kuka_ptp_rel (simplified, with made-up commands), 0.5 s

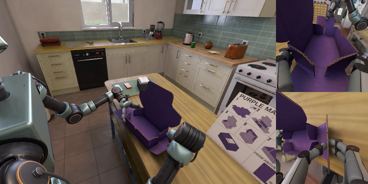R joints 29 17 108 48 -109 115, 564 -204 954, 33 46 -82, 4 -88 -48, 0, tips 0 6 142, 12 23 146, -12 23 145. L joints 26 11 76 85 -92 16, 565 91 896, 7 -96 -26, -99 -8 6, 126, tips 0 85 139, 12 -83 142, -12 -81 142. Torso joints 644. Base. Camera 193 -442 1473, 50 69 -52, 82 -58 3

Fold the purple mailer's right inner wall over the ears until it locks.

R: PTP_REL {A1 0.58, A2 -1.58, A3 0.61, A4 -2.25, A5 -1.60, A6 -0.34}
R: SET_thumb({thumb_x 0.0, thumb_y 0.5, thumb_z -0.9})
R: SET_index({index_x 0.0, index_y 1.2, index_z 0.4})
L: GRIP(126.0)
